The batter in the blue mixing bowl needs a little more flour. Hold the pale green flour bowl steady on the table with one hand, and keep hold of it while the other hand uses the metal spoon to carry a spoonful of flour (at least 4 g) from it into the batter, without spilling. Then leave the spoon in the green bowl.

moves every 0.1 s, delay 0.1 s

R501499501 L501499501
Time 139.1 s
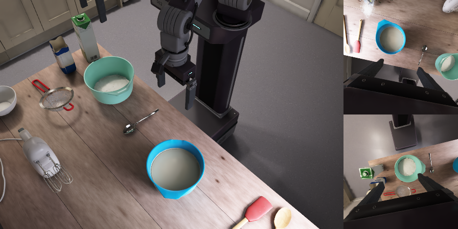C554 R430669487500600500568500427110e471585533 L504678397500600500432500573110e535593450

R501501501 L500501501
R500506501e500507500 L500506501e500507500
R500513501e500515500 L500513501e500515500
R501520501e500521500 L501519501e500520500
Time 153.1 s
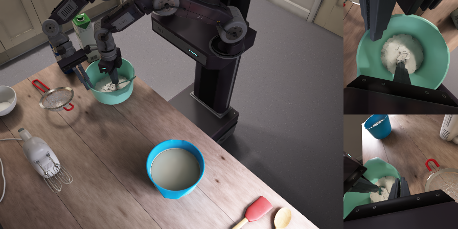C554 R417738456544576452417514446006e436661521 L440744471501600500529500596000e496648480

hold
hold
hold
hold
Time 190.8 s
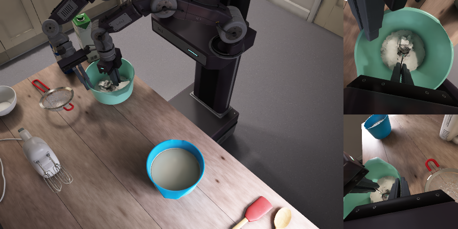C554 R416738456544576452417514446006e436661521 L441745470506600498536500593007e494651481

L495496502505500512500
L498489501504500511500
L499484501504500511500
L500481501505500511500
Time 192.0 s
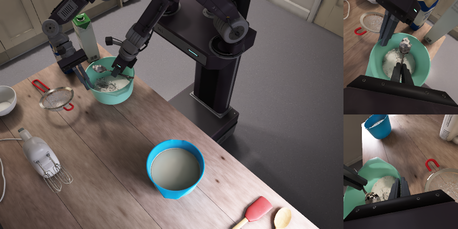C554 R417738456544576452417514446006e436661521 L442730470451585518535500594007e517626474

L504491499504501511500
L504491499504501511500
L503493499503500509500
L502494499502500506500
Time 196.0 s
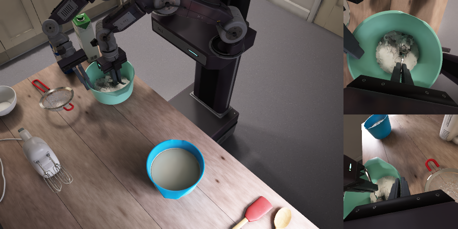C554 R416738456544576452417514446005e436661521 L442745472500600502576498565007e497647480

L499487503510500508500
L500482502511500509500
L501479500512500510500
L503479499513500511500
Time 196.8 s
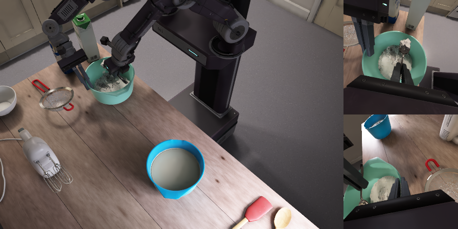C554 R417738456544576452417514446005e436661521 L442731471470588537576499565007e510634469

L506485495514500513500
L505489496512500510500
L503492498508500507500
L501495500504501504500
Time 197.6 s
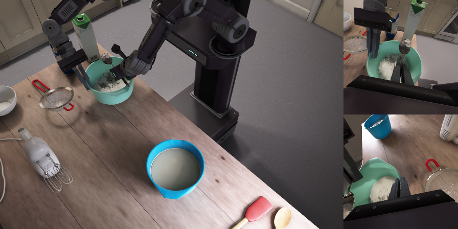C554 R417738456544576452417514446006e436661521 L444725469455571554577500564007e514635460

hold
L504499497501499500500
L507498493501498501500
L510497489501497502500
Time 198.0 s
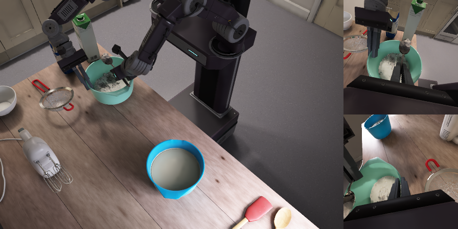C554 R417738456544576452417514446006e436661521 L445725467454571554576499565007e515634459

L513497486502496502500
L517497481502495502500
L520497476502494502500
L523497472503493502500
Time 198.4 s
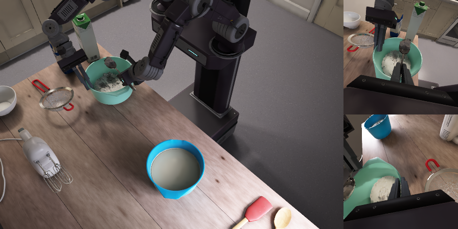C554 R417738456544576452417514446006e436661521 L451724461449568552571500570007e519633456

L526498469503493502500
L528498467502492502500
L528497466501491501500
L528497466500491500500
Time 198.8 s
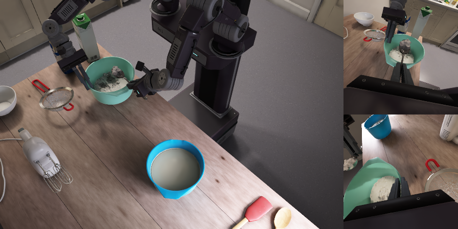C554 R417738456544576452417514446006e436661521 L462724447440564548562500578007e527633450

L529498465500491500500
L529499464500491500500
L529499464500491500500
L529499463499490500500
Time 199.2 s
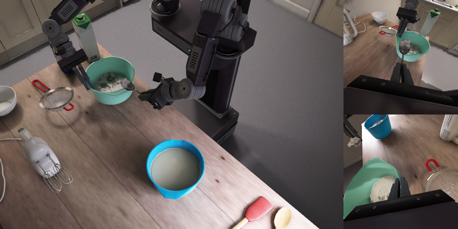C554 R417738456544576452417514446006e436661521 L474723432434564540551499586007e536632444

L529500463499490500500
L529500464500490500500
L528500463500490500500
L528501463499490499500
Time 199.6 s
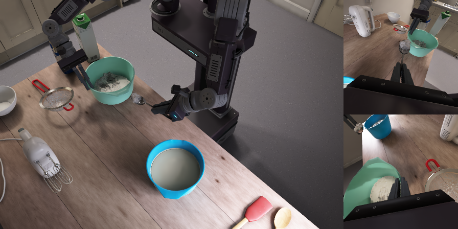C554 R417738456544576452417514446006e436661521 L488723414428563529537500593007e547635438

L528501463499490499500
L528501463499490500500
L528501462499490500500
L528502463499489500500
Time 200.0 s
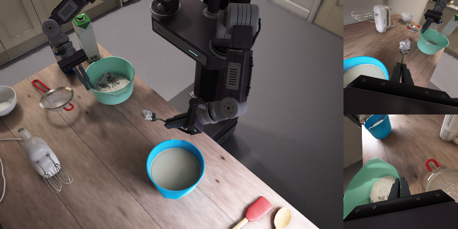C554 R417738456544576452417514446006e436661521 L498724400425564519525500597007e552637435

L527502463499489500500
L526502464499490500500
L525502465499490500500
L523502468499490500500
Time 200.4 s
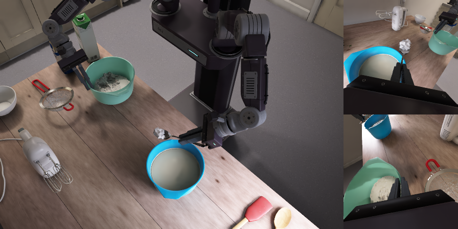C554 R417738456544576452417514446006e436661521 L510725384423564507510501599007e560642431

L521502472499491500500
L517501477499493500500
L513500482499495500500
L509500487499496500500
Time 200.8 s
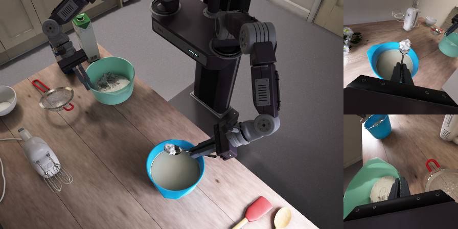C554 R417738456544576452417514446006e436662521 L519726372423564498498502600007e565649427

L507500490499497500500
L504500495500498500500
hold
hold
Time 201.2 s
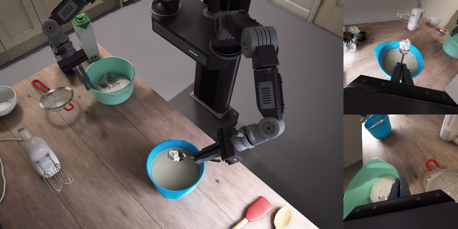C554 R417738456544576452417514446006e436662521 L521726369423564495495502600007e566650426

hold
hold
hold
L499498502
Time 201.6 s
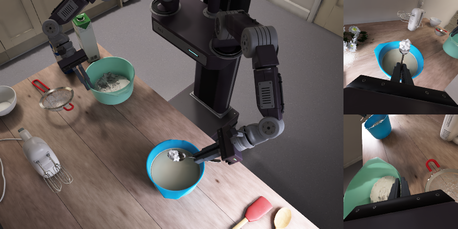C554 R417738456544576452417514446006e436662521 L521726369423564495495502600007e566650427

L498498503
hold
hold
hold
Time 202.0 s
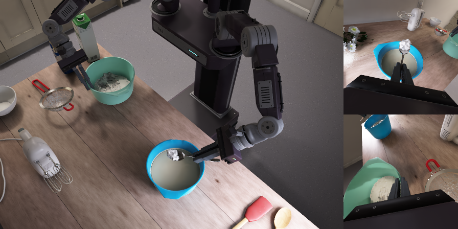C554 R417738456544576452417514446006e436661521 L520726369423564495495502600007e566650427

L501498501498500496500
L502497501495499492500
L502496501492499487500
L503496501490500482500
L502496500488501477500
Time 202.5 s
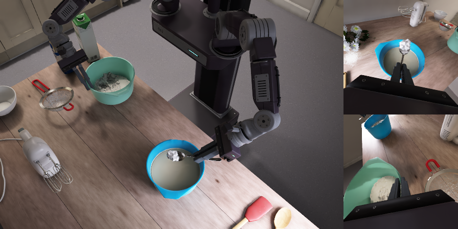C554 R417738456544576452417514446006e436661521 L521726369430571490495509599007e563644430

L501495500487502475500
L500494500486503474500
L499494500485504475500
L498494499485506476500
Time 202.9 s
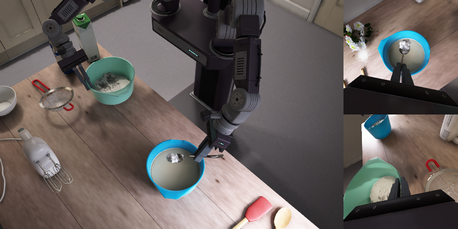C554 R417738456544576452417514446006e436661521 L521724368458588477504527596007e554632440

L497493499484508478500
L496493499485509480500
L495494499486509482500
L495495499487509484500
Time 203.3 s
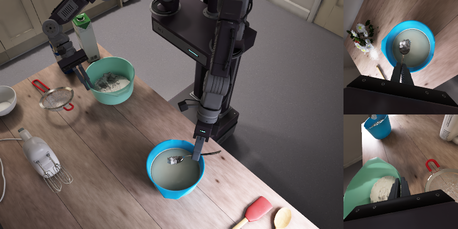C554 R417738456544576452417514446006e436661521 L520722368484590459526544586007e546627447

L495495499488510485500
L495495500489511485500
L494494500489511485500
L494493499489513485500
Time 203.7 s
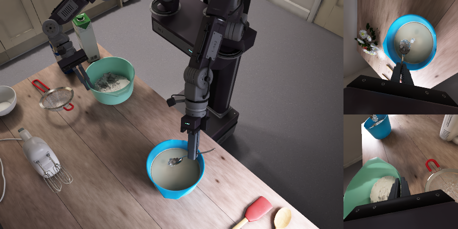C554 R417738456544576452417514446006e436661521 L518720367497584445549549572007e541625451

L493493498490514485500
L492494499490515485500
L492494499491514486500
L494495499493511489500
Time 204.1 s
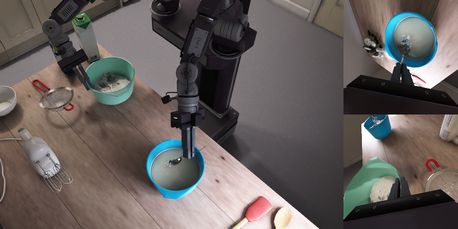C554 R417738456544576452417514446006e436661521 L514718366503575434572545553007e537625453

L497497500496508493500
L499498500498505496500
hold
L500499501
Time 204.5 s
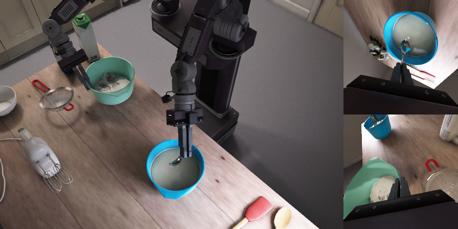C554 R417738456544576452417514446006e436661521 L512717366503570428583538540007e535625454

hold
hold
hold
hold
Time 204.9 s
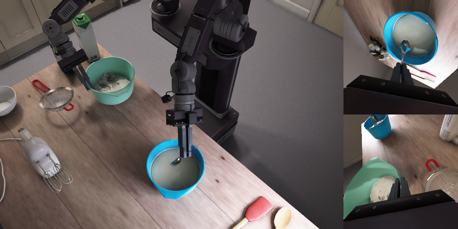C554 R417738456544576452417514446006e436661521 L512717366503570428583538540007e535625454

hold
L502497501500498501500
L503494501502496503500
L504491502504493505500
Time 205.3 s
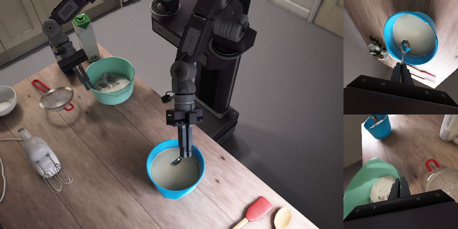C554 R417738456544576452417514446006e436661521 L512717366503570428583539541007e535625454

L505488503505491506500
L505486507507490507500
L502484512508489509500
L495484522511489511500
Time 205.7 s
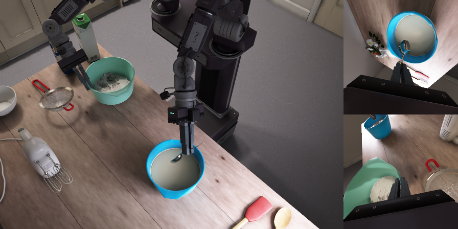C554 R417738456544576452417514446006e436661521 L514711368505576436572542556007e538622457

L488485533514491512500
L481489544517492513500
L476493552521493514500
L470499557525495514500
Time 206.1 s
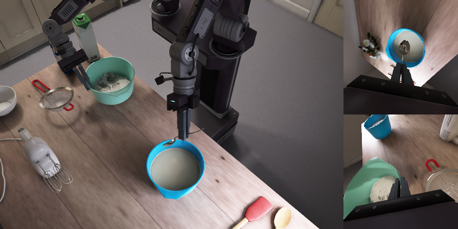C554 R417738456544576452417514446006e436661521 L509706380500586450557541571007e540619463

L467504560528496513500
L464508560529498510500
L463510560529501508500
L462510558523504506500
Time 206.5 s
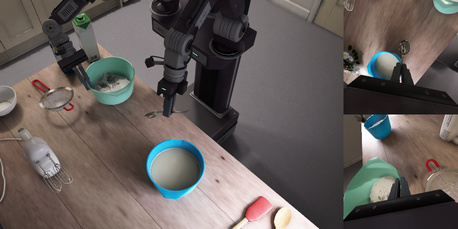C554 R417738456544576452417514446006e436661521 L495708404486598484546521586007e540619464

L461508556516508504500
L461505554510511501500
L461504553505513500500
L461504551502514501500
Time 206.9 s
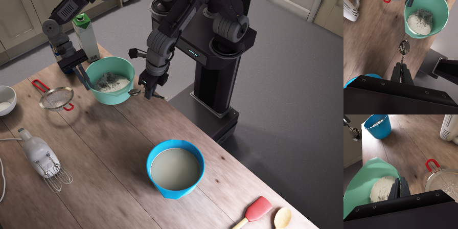C554 R417738456544576452417514446006e436661521 L476711430481598511557502582007e531622465

L462504550501513501500
L464507548500512500500
L466511544499511499500
L472519536498509498500
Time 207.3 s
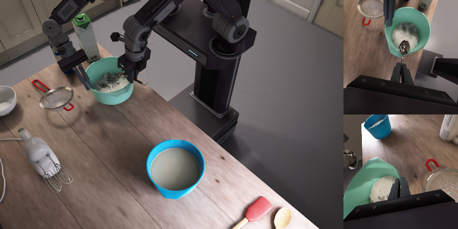C554 R417738456544576452417514446006e436661521 L460714450484598515571501570007e521625470

L479527527496506496500
L485533520495503495500
L488536516494501495500
L490535514494500496500
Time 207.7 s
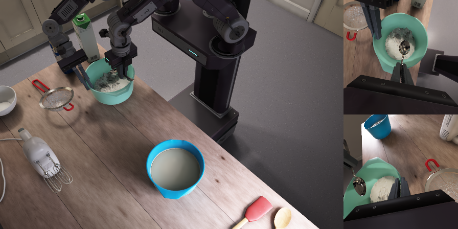C554 R417738456544576452417514446006e436661521 L451724460490599511577500564007e513630473

L490531513494500496500
L490524513495500497500
L490519513497500498500
L491515512499500500500
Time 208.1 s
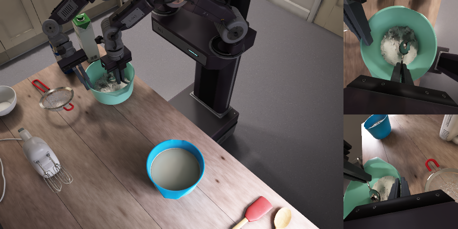C554 R417738456544576452417514446006e436661521 L446737466497600503577500564007e503639477

L492513511
L493511510502500503500
L495509508503500503500
L497506505503500503500
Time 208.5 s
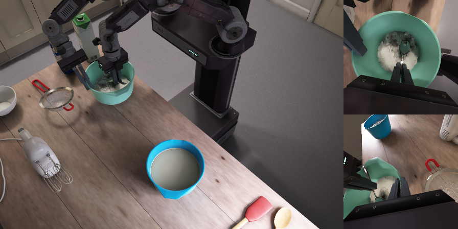C554 R416738456544576452417514446006e436661521 L442744471497600503577501564007e499644479

L498503503503500502500
L500501501
L501500500501500501500
hold
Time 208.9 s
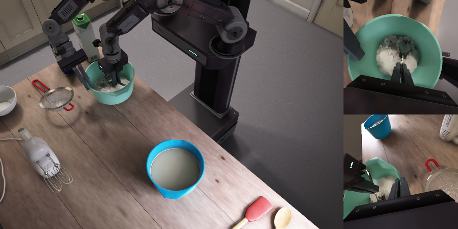C554 R416738456544576452417514446005e436661521 L441746472494600506577501564007e499644478

hold
hold
hold
L502499500
